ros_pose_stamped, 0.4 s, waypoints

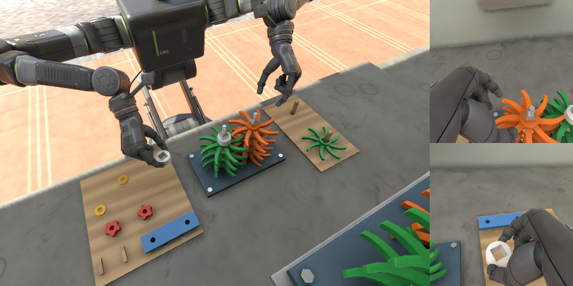R 552 -209 139, 25 43 -87, 86 -51 0, 21, tips 15 23 124, 15 71 125, 6 45 63, -10 43 56, -22 41 51. L 564 121 225, 13 -50 -86, -97 -24 -1, 33, tips 15 -13 124, 15 -80 125, 6 -44 74, -10 -40 66, -21 -39 59. Base. Camera 905 -223 626, -54 26 -80, 46 89 -1
right_pose: {position: {x: 0.5517, y: -0.2094, z: 0.1385}, orientation: {x: -0.839, y: -0.479, z: -0.224, w: 0.129}}
right_gripper: {position: 0.0207}
right_thumb: {thumb_x: 0.0153, thumb_y: 0.0225, thumb_z: 0.1241}
right_index: {index_x: 0.0152, index_y: 0.0713, index_z: 0.1253}
right_middle: {middle_x: 0.0061, middle_y: 0.0453, middle_z: 0.0628}
right_ring: {ring_x: -0.0101, ring_y: 0.0425, ring_z: 0.0559}
right_little: {little_x: -0.0217, little_y: 0.0414, little_z: 0.0512}
left_pose: {position: {x: 0.5641, y: 0.1207, z: 0.2253}, orientation: {x: 0.757, y: -0.596, z: 0.212, w: 0.163}}
left_gripper: {position: 0.0335}
left_thumb: {thumb_x: 0.0153, thumb_y: -0.0135, thumb_z: 0.1240}
left_index: {index_x: 0.0149, index_y: -0.0801, index_z: 0.1250}
left_middle: {middle_x: 0.0064, middle_y: -0.0438, middle_z: 0.0739}
left_ring: {ring_x: -0.0097, ring_y: -0.0403, ring_z: 0.0658}
left_little: {little_x: -0.0211, little_y: -0.0393, little_z: 0.0593}
base: {forward: 0.0000, left: 0.0000, turn_left: 0.000}

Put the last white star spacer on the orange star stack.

right_pose: {position: {x: 0.5628, y: -0.0820, z: 0.2241}, orientation: {x: -0.898, y: -0.356, z: -0.238, w: 0.095}}
right_gripper: {position: 0.0051}
right_thumb: {thumb_x: 0.0172, thumb_y: 0.0422, thumb_z: 0.1191}
right_index: {index_x: 0.0177, index_y: 0.0514, index_z: 0.1203}
right_middle: {middle_x: 0.0061, middle_y: 0.0446, middle_z: 0.0628}
right_ring: {ring_x: -0.0105, ring_y: 0.0421, ring_z: 0.0563}
right_little: {little_x: -0.0210, little_y: 0.0406, little_z: 0.0519}
left_pose: {position: {x: 0.5973, y: 0.2166, z: 0.1606}, orientation: {x: 0.880, y: -0.398, z: 0.238, w: 0.105}}
left_gripper: {position: 0.0330}
left_thumb: {thumb_x: 0.0154, thumb_y: -0.0141, thumb_z: 0.1241}
left_index: {index_x: 0.0149, index_y: -0.0803, index_z: 0.1251}
left_middle: {middle_x: 0.0057, middle_y: -0.0439, middle_z: 0.0734}
left_ring: {ring_x: -0.0097, ring_y: -0.0398, ring_z: 0.0655}
left_little: {little_x: -0.0217, little_y: -0.0393, little_z: 0.0593}
base: {forward: -0.0001, left: 0.0000, turn_left: 0.000}
